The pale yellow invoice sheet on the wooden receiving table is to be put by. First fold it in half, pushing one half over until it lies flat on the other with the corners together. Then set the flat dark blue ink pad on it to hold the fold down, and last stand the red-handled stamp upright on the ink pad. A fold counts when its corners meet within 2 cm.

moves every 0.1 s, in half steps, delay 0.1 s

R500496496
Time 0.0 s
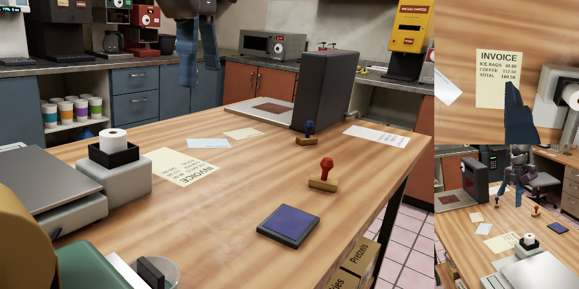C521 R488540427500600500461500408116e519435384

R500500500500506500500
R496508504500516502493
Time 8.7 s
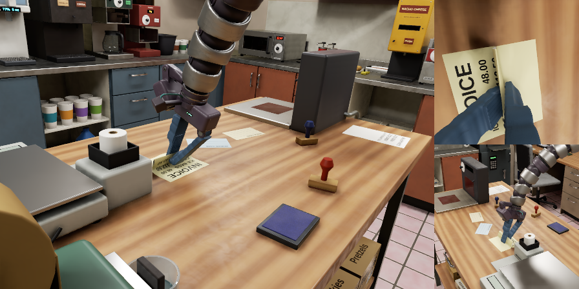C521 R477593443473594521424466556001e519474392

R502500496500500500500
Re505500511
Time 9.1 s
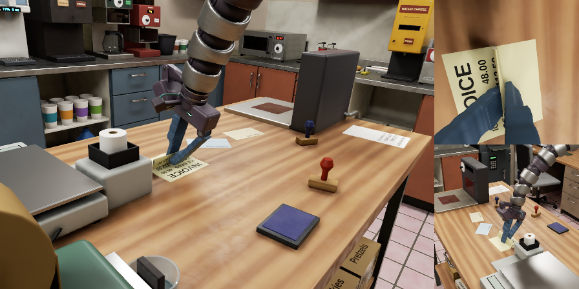C521 R477593443473594521424466556001e520473394

R503500494
Re505502509
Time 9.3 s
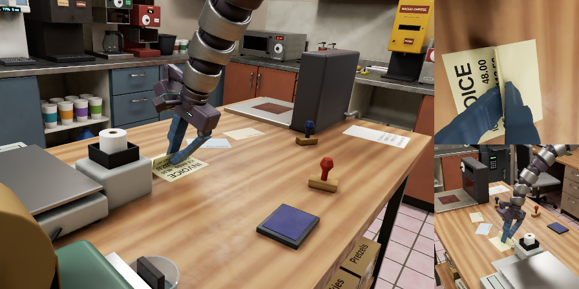C521 R477593443473594521425466556001e520473395

R502500496
hold
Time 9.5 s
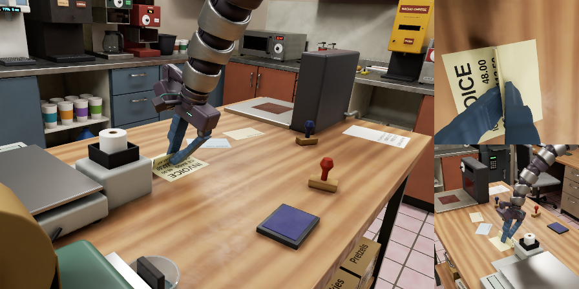C521 R477593443473594521424466556001e521473395

R503500494e513508507
Re514510503
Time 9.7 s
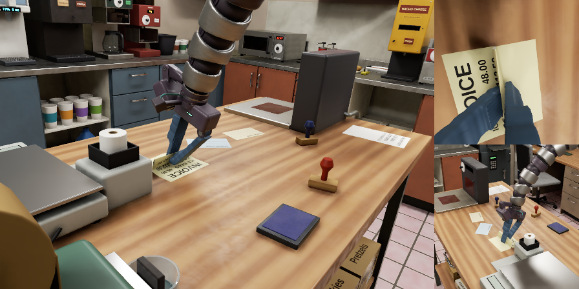C521 R477593443473594521424466556001e521473395

hold
R503500494e516512502
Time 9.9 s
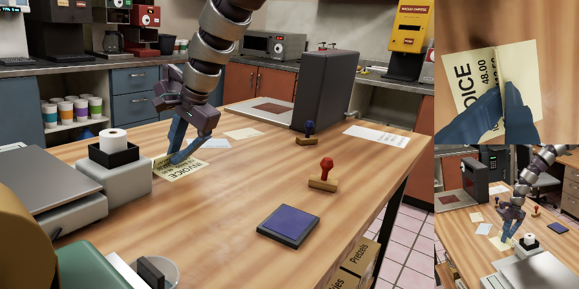C521 R477593443473594521424466556001e522474395

R500500496e516514502
Re518516502
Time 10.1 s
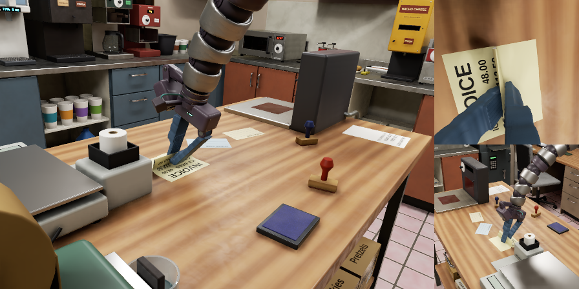C521 R477593443473594521424466556001e523474395

R502500498
R502498498e520516502
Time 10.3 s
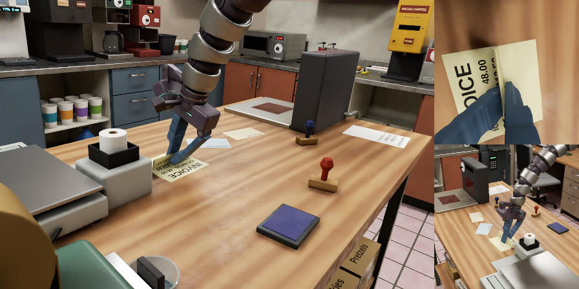C521 R477593442473594520424466556001e525475395

R500484500504500504500e523504490
R500466502509500511500
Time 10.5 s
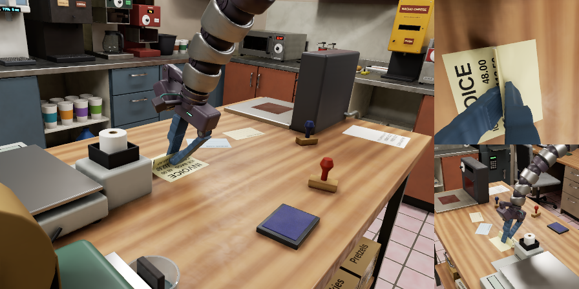C521 R477593442473594521425466556001e527476395

R500448504510500515500
R502444502510500517500e541478476
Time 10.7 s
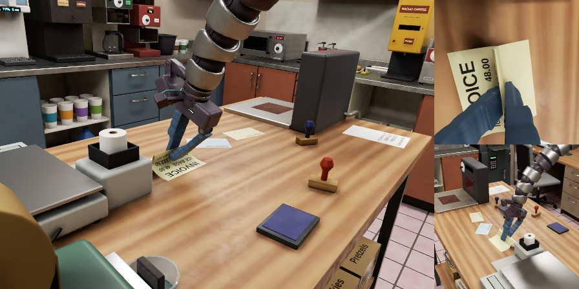C521 R477588443468592525426460555001e529474393

R500442504512498517500e547486471
R498452500510498515500e539492474
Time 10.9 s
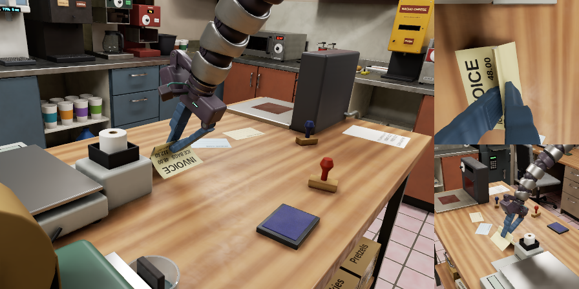C521 R476582443463588529429453553001e533472389

R499468492507498513500e518492480
R502474498505500511500e505488487
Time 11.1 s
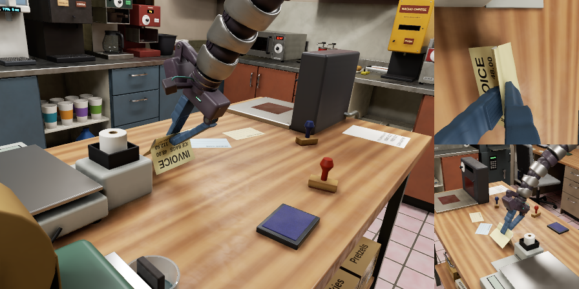C521 R476578442458585531431448550001e537470386

R504476500505500509500e495484487
R502474498505500509500e487482487
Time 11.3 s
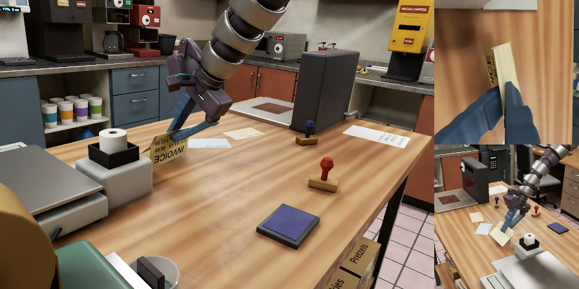C521 R476576443455583533433445549001e537469383

R502472498505500507500e484480484
R504474498505502507500e482482484
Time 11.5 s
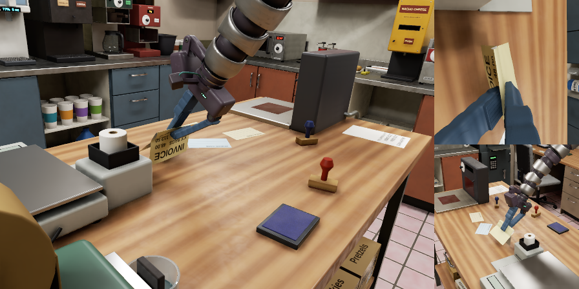C521 R476573443452581534435441548001e536467382

R498476498505502509500e479484486
R503490490505500509500e483494488
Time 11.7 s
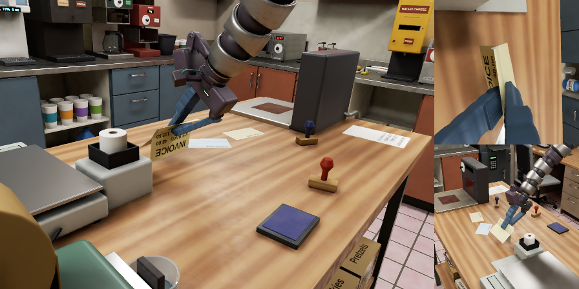C521 R476571443450579536437438547001e535465379

R509500489509500511500e483506488
R513504489511500511500e489516489
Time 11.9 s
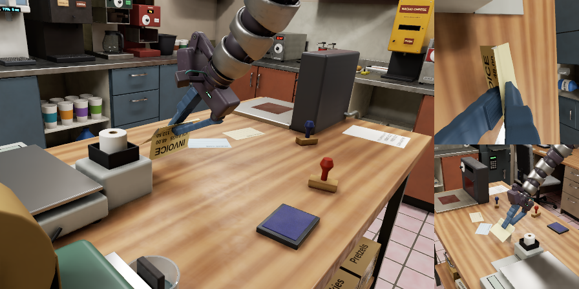C521 R477571442447576538439435545001e533464378

R513506491509500511500e499518490
R517516490507500507500e502526498
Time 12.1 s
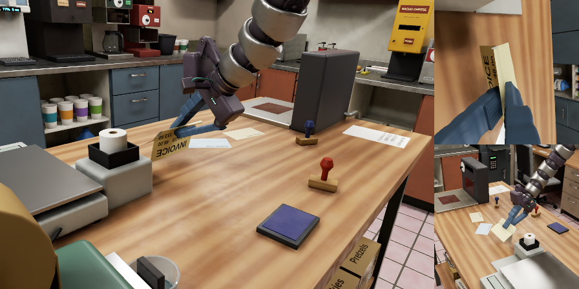C521 R478572441444572541443430543001e532466376

R517530488506500505500e504530504
R524544482e502532514
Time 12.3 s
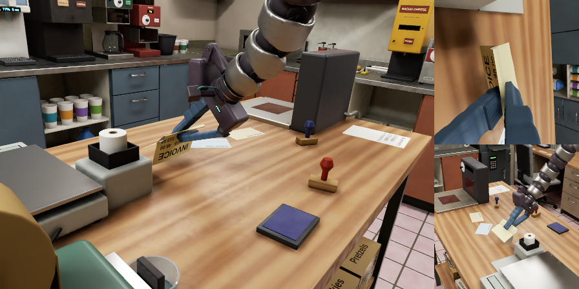C521 R480574440442569543444428541001e532469375

R522548480e503530526
R523552476498500498500e503530532
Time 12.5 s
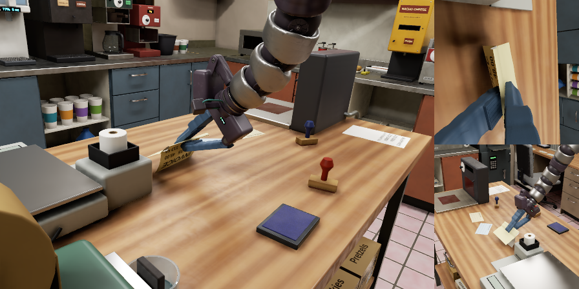C521 R482580439441568544445427540001e533472377

R527552477496500496510e507526531
R520536480493500491507
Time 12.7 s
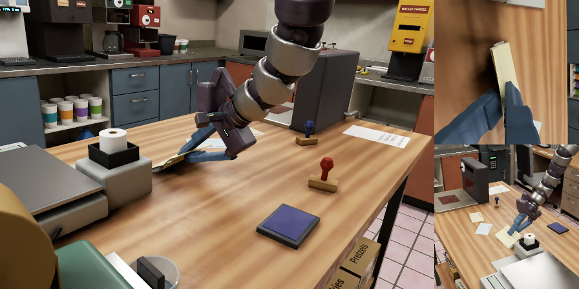C521 R485586437442569543444428541001e533476380

R509516487488500485514
R505500494486500482500
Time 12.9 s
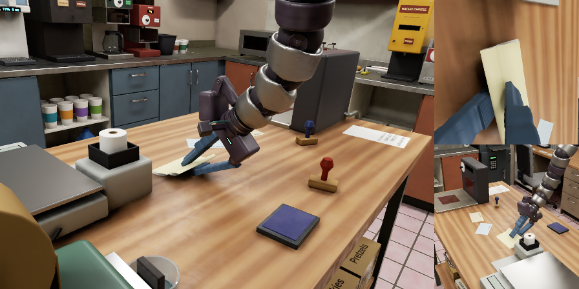C521 R487590435445573541442431543009e533477382

R500492496486500482522
R503494494486500482500
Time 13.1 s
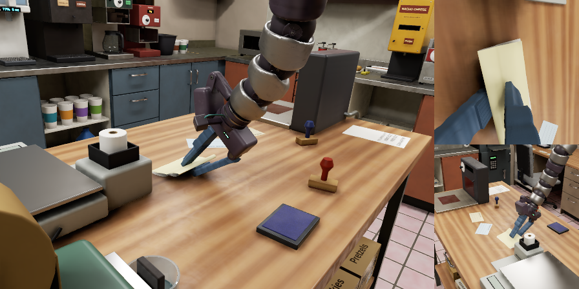C521 R487589435450578537437438547017e532474384

R503496492488500483500
R503500490490500485500
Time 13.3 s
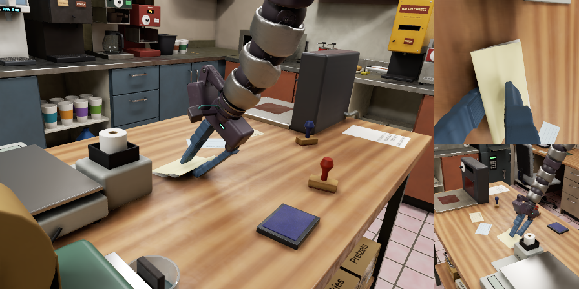C521 R487588435455583533433444549029e531469386

R501496494489500487513
R498494496491502491500
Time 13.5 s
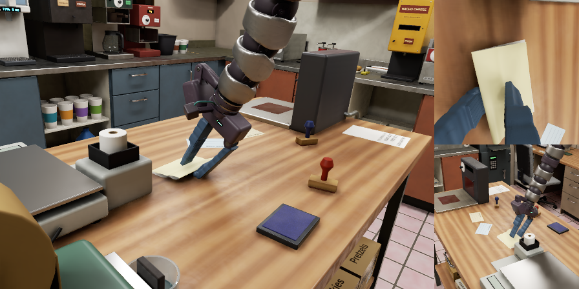C521 R487588434459587529430450551034e530467389

R500494500495502491500
R498494504497500494500
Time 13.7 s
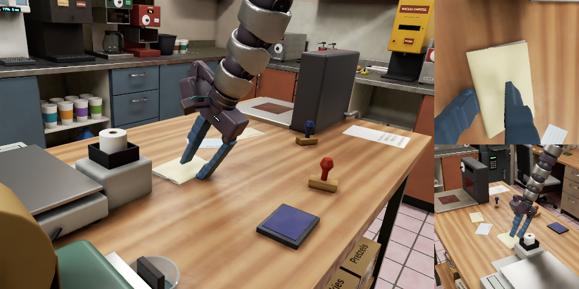C521 R487588435463589527429454553043e530464391

R498492502497500494500
R500492500495500493500
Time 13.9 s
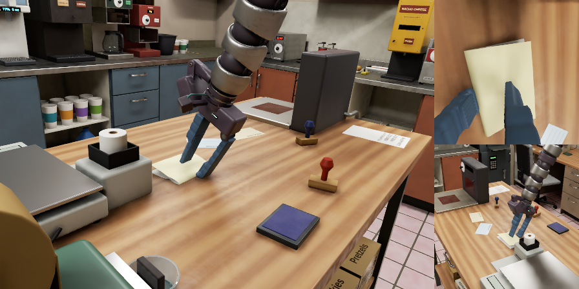C521 R487588435465590525427457553043e529464392

R498490502495500493500
R500494500495502493500
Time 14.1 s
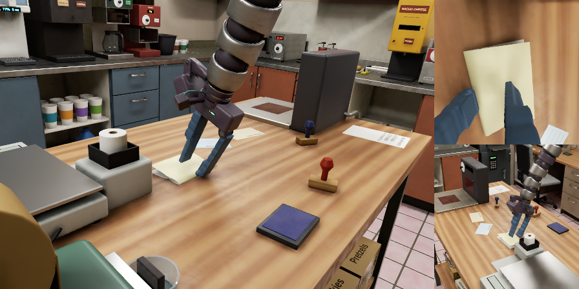C521 R487587435468592523426460554043e528464391

R495496493491500491500
R490496497486500484500
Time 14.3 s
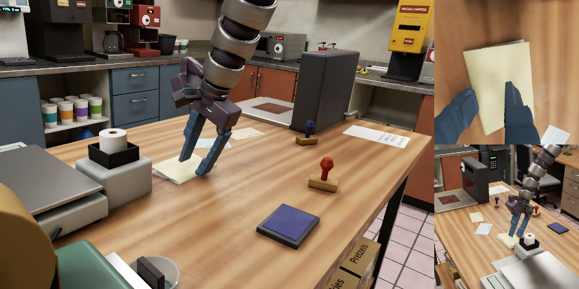C521 R486587435471594521425465555043e527464391

R494498501484500480500
R495508510486500480500
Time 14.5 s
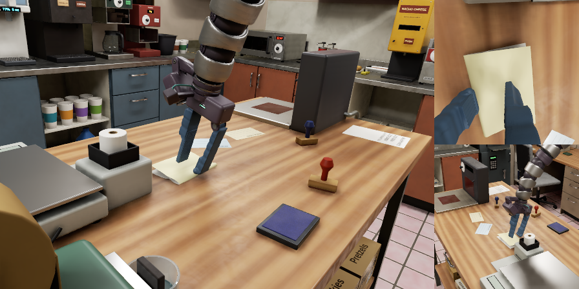C521 R485587435479596516422474557043e525465391

R491524509486500482500
R493528509491500489500
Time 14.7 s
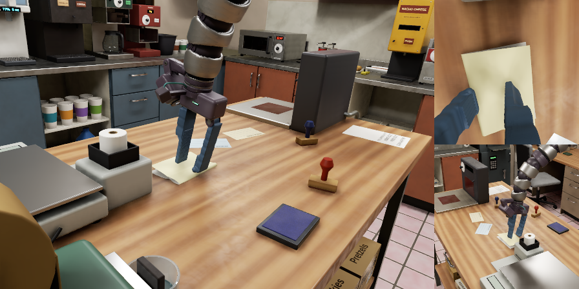C521 R485589436487599510421483558043e523468394

R498524504497500494500
R500510500
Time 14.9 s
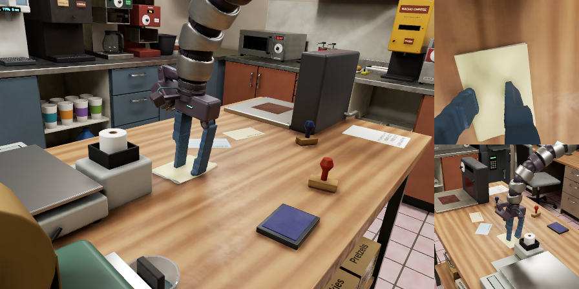C521 R484592437491599507420489559043e522475397

R500506496
hold
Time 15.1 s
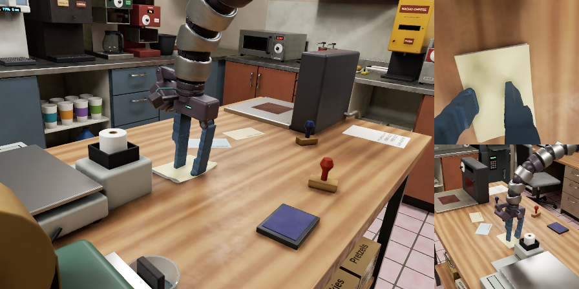C521 R484593437492599507420490559042e521477398

hold
R503488494
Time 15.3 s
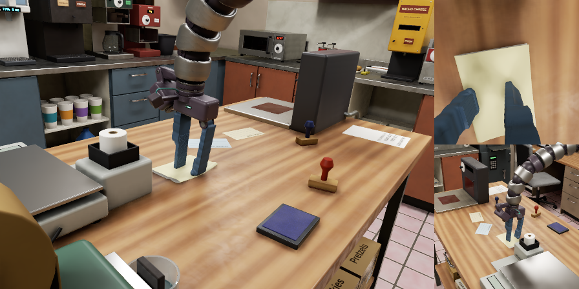C521 R484593438492600506420490559042e521477398

R505466490
R512436485
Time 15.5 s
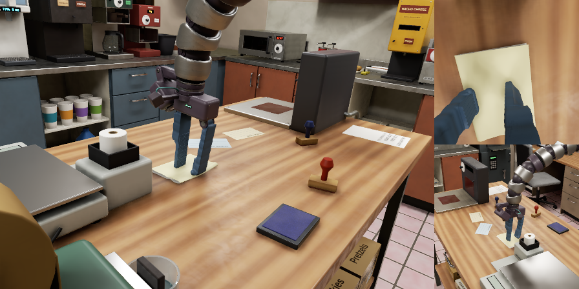C521 R484591437492599507420489559043e521476397

R521418476500500500511
R537424460
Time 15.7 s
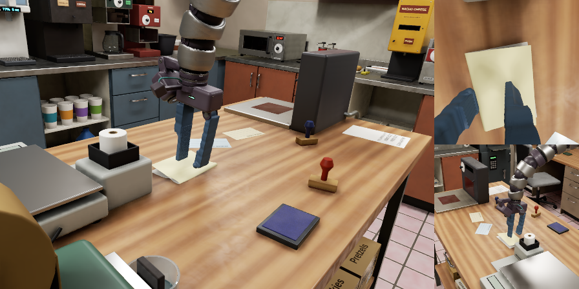C521 R486584436491599508420488559043e521469396

R553446441498498500520
R566472427
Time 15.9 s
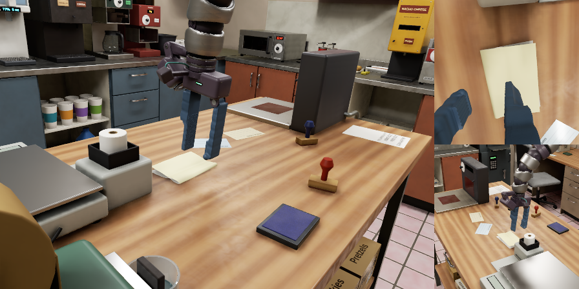C521 R491577430491599508420488559057e522459392

R571488421496500498514
R571494421498500496500
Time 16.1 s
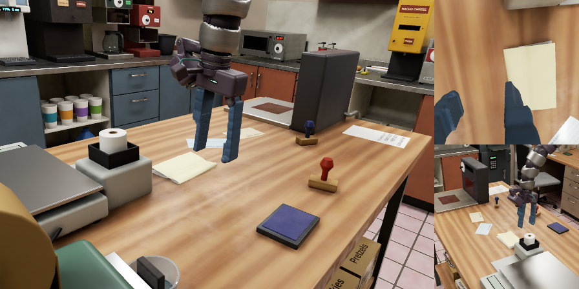C521 R498575423490599508420487558069e524451387

R573494421498498496514
R573496419
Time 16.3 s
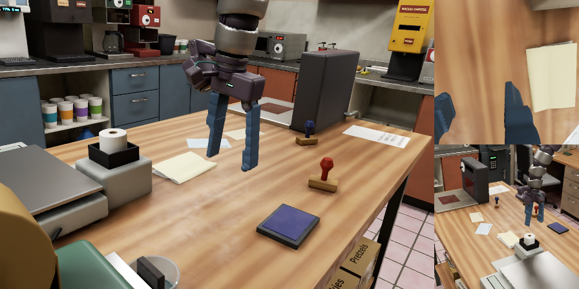C521 R506575414490599507420488558081e526446383

R573496421496500496515
R573500423497500494500
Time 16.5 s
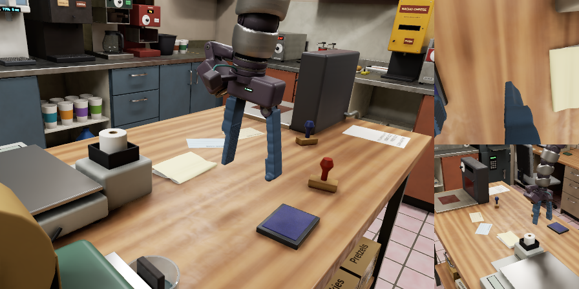C521 R514575406490599507420488558093e530443381

R570506425499498494504
R557524436
